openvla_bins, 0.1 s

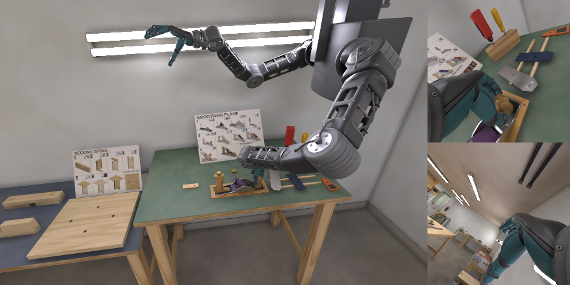R -202 -345 724, -74 67 5, -58 -61 -54, 96, tips 15 -12 123, 21 106 124, 4 106 125, -13 107 122. L 219 184 962, 7 88 46, -49 44 -76, 45, tips 15 -17 124, 24 -77 126, 6 -77 126, -10 -41 66. Base. Camera 680, -5 -88 -47

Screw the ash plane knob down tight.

128 128 128 128 128 128 255 128 128 128 128 128 128 128 128 128 128 128 128 128 129 128 123 99 112 119 128 128 128 128 128 128 128 128 128 128 128 128 128 128 128
